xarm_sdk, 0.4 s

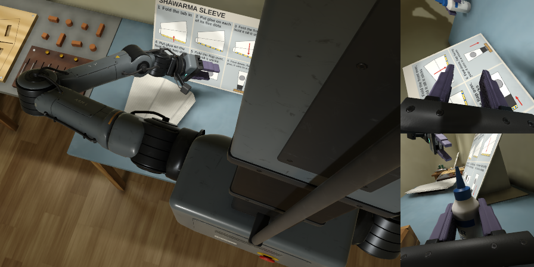R 470 -35 851, 9 100 0, 100 -9 0, 39. L 435 257 963, 45 -68 -59, -26 53 -81, 46. Base. Camera -177 62 2091, 33 12 -94, 35 -94 0
right.set_servo_cartesian([469.6, -35.5, 851.4, -61.9, -89.8, -33.1])
right.set_gripper_position(355)
left.set_servo_cartesian([434.8, 256.7, 962.9, -125.9, 3.4, -149.1])
left.set_gripper_position(414)
base.move(0.0, 0.0, 0.0)

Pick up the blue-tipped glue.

right.set_servo_cartesian([466.5, -26.4, 902.8, -68.5, -84.9, -35.9])
right.set_gripper_position(9)
left.set_servo_cartesian([434.9, 256.4, 962.9, -125.9, 3.5, -149.1])
base.move(0.1, 0.1, 0.0)
